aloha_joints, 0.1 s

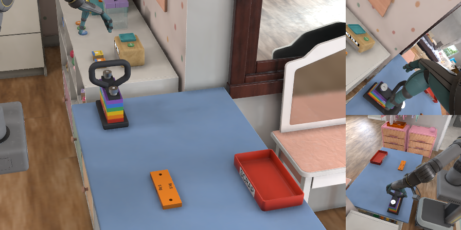R joints -50 24 0 82 -35 55 66, 449 353 302, 0 -2 -100, 100 -1 0, 81, tips 13 -10 103, 20 89 104, 5 90 105. Torso joints 553. Base. Camera 201 -1485 1081, 24 82 -52, 96 -27 2
[-0.878, 0.412, 0.005, 1.426, -0.616, 0.966, 1.154, 1.00, 0.013, -0.010, 0.103, 0.020, 0.089, 0.104, 0.005, 0.090, 0.105, 0.553, 0.000, 0.000, 0.000]

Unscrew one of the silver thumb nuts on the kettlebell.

[-0.812, 0.452, -0.006, 1.469, -0.623, 0.847, 1.149, 1.00, 0.013, -0.010, 0.103, 0.020, 0.089, 0.104, 0.005, 0.090, 0.105, 0.553, 0.000, 0.000, 0.000]
